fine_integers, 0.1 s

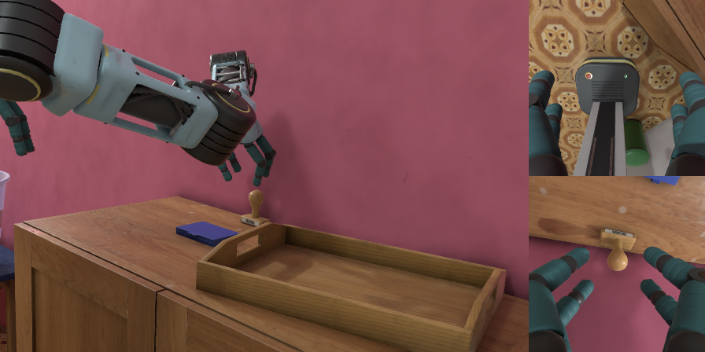R 606 -499 121, 32 -19 -93, 51 86 1, 49, tips 19 -33 131, 19 33 131, -19 33 131, -19 -33 131. L 407 -62 186, 0 0 -100, 0 -100 0, 112, tips 19 66 131, 19 -66 131, -19 -66 131, -19 66 131. Camera -583 -466 346, 98 -6 -19, -5 -100 6
60641,-49916,12120,7406,26671,-1347,4947,1856,-3299,13123,1857,3268,13132,-1857,3273,13132,-1857,-3275,13134,40677,-6225,18572,-31389,-17,13,11170,1857,6610,13104,1857,-6610,13103,-1857,-6609,13103,-1857,6614,13101

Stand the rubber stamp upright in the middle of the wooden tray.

61390,-49645,11692,8243,26404,-1512,5006,1856,-3346,13148,1857,3299,13136,-1857,3300,13136,-1857,-3303,13137,40673,-6242,18567,-31402,-18,6,11170,1857,6610,13104,1857,-6610,13103,-1857,-6610,13103,-1857,6614,13101
